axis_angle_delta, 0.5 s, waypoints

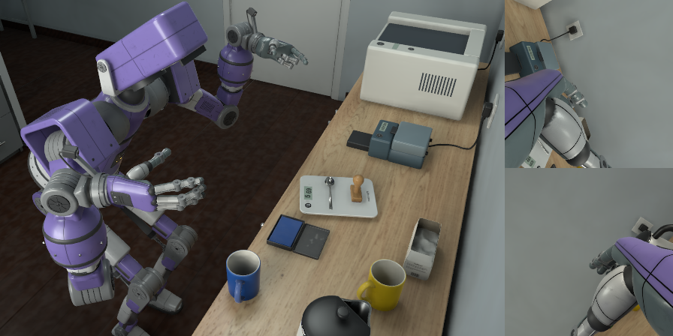R 438 -241 382, 44 90 8, 90 -44 -3, 96, tips 15 -12 123, 21 106 124, 4 106 125, -13 107 122. L 418 363 351, 64 -76 10, -74 -57 36, 61, tips 15 7 124, 15 -94 125, 6 -44 75, -10 -40 66. Camera 864 -806 928, -34 71 -62, 90 43 0

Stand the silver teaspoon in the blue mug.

right position: 0.0 0.0 0.0
left position: 6.5 -7.6 -4.3; rotation: 0.73 0.36 -0.58 19.4; gripper: 2.9; thumb: 0.1 -2.3 -1.7; index: 0.1 2.3 -1.7; middle: 0.0 0.1 0.0; ring: 0.0 0.0 0.0
